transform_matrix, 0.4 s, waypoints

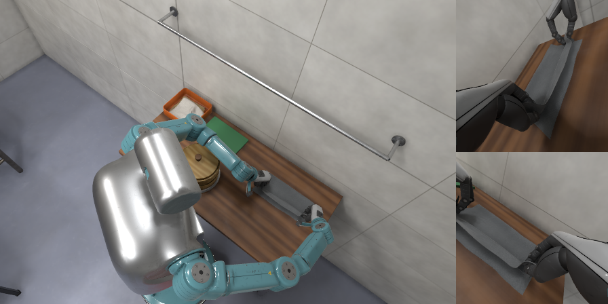R 613 -146 27, -12 25 -96, 82 57 4, 0, tips 16 44 122, 20 56 125, 4 52 124. L 497 68 27, 1 0 -100, -100 6 -1, 0, tips 16 -45 121, 21 -56 124, 4 -53 123. Base. Camera 32 -374 1372, 26 43 -87, 90 -43 6
right matrix: -0.554 0.824 -0.123 0.613 0.786 0.566 0.249 -0.146 0.275 0.041 -0.961 0.027; gripper: 0.000; thumb: 0.016 0.044 0.122; index: 0.020 0.056 0.125; middle: 0.004 0.052 0.124
left matrix: -0.057 -0.998 0.008 0.497 -0.998 0.057 0.000 0.068 -0.001 -0.008 -1.000 0.027; gripper: 0.000; thumb: 0.016 -0.045 0.121; index: 0.021 -0.056 0.124; middle: 0.004 -0.053 0.123
base: 0.000 0.000 0.000

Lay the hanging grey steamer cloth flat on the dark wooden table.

right matrix: -0.553 0.824 -0.123 0.614 0.787 0.565 0.249 -0.146 0.274 0.041 -0.961 0.026; thumb: 0.017 0.051 0.120; index: 0.020 0.047 0.122; middle: 0.004 0.052 0.123
left matrix: -0.057 -0.998 0.001 0.497 -0.998 0.057 0.005 0.068 -0.005 -0.001 -1.000 0.025; thumb: 0.017 -0.050 0.120; index: 0.021 -0.049 0.122; middle: 0.004 -0.053 0.124
